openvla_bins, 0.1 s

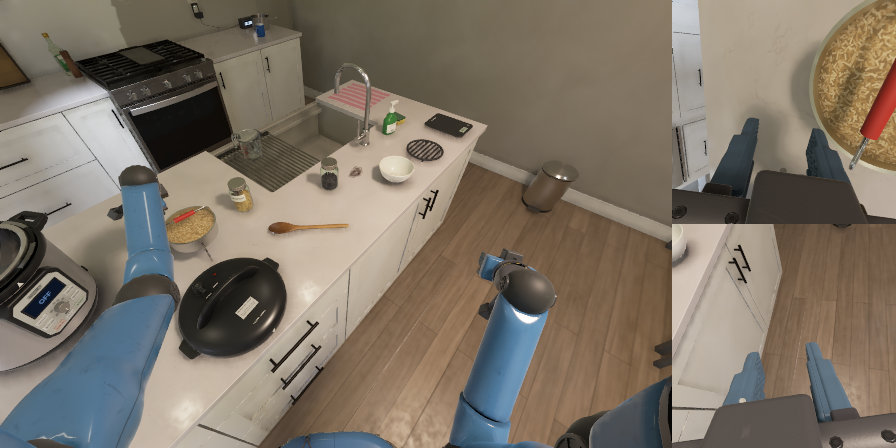R 387 92 684, 29 -9 95, 92 29 -26, 40. L -562 -53 866, -41 22 88, 56 83 5, 46. Base. Head -2 48. Camera 1715, 0 -67 -75

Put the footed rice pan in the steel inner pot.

128 128 128 128 128 128 110 139 128 128 128 130 130 125 128 128 128 128 128
